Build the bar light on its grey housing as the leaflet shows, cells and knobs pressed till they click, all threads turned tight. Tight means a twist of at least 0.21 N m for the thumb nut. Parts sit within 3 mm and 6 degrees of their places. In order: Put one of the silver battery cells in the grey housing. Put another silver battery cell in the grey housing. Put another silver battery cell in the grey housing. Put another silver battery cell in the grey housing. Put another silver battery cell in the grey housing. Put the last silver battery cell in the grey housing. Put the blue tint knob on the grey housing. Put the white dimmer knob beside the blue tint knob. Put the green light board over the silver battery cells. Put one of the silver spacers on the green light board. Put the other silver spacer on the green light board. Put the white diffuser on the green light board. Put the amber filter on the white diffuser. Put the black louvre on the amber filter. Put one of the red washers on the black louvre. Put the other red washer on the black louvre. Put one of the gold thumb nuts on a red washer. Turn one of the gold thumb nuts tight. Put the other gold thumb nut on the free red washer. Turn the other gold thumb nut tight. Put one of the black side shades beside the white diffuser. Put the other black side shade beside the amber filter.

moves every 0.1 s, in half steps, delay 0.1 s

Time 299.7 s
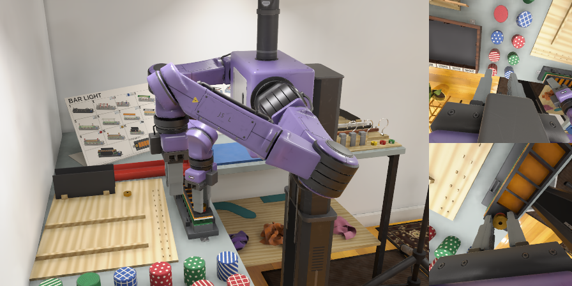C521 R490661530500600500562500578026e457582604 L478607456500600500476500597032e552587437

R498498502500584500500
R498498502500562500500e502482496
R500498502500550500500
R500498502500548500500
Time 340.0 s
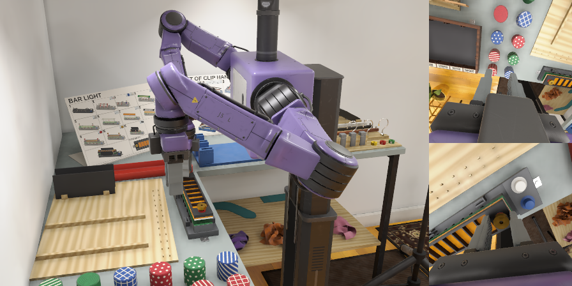C521 R475661591500600500503500600035e463545647 L478607456500600500476500597032e552588437

R500500500500356500500
R500500500500364500500e495522520
R500500502500402500500
hold
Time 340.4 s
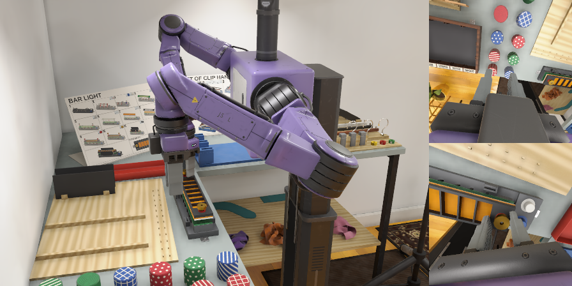C521 R475661591500600500423500564035e462549651 L478607456500600500476500597032e552588437

hold
hold
hold
R500500500500546500485
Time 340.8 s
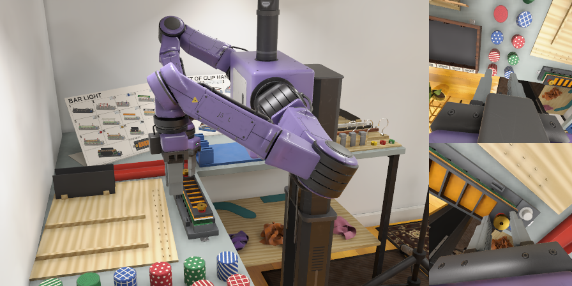C521 R476661591500600500414501552035e462549652 L478607456500600500476500597032e552588437

R500500500500592500500e503488488
R504500498498630500500
R504500498500642500500e503482482
R504500498500644500493
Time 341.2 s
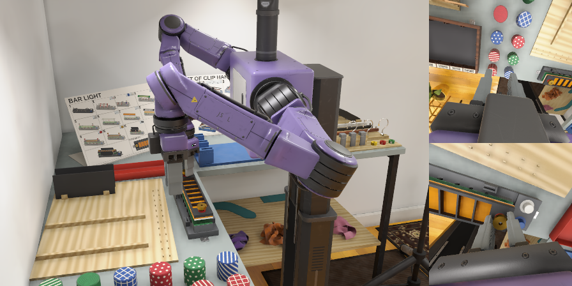C521 R475661591500600500441500581026e462547650 L478607456500600500476500597032e552588437

R502500496500644500504e503482476
R502500496498644500500
R502500496498646500500
R502500498498646500500e510476470
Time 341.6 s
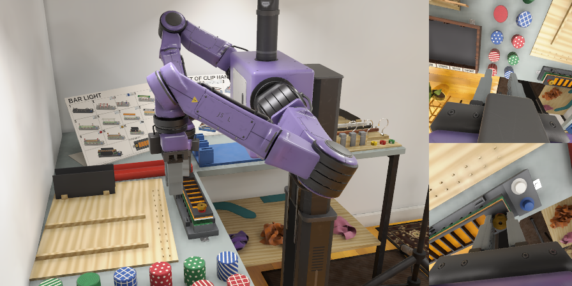C521 R475661591500600500520500598025e463544646 L478607456500600500476500597032e552588437

R502500498498646500500e510478472
R502500498500646500500e508480472
R502500498500646500500
R502500498500646500500e512476467
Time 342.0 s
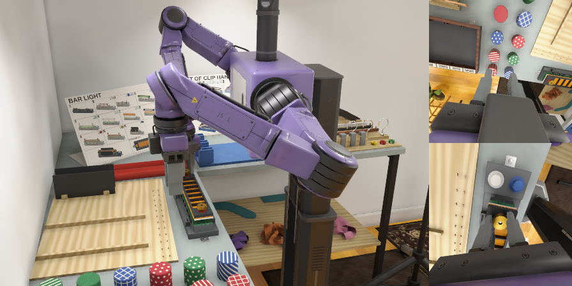C521 R475661591500600500591500542025e465539641 L478607456500600500476500597032e552588437

R502500498500644500500
R502500498500644500500e516474463
R504500498500644500500e516472459
R504500498500646500500e518472457
